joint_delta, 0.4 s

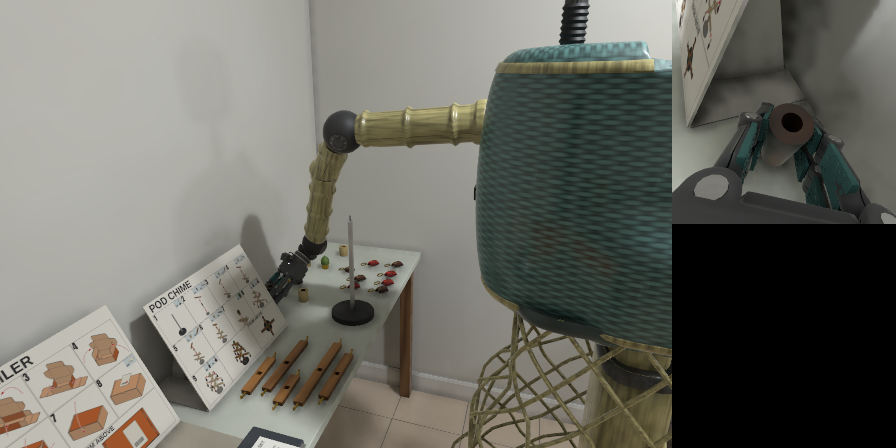R joints 91 -6 -23 73 -66 64 -148, 880 -183 59, 41 67 -61, 85 -53 -1, 36. Torso joints 812. Base. Camera 49 1016 803, 41 -85 -33, -91 -42 -4

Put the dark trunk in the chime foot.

R555510524576538495522464 T502 B500500500
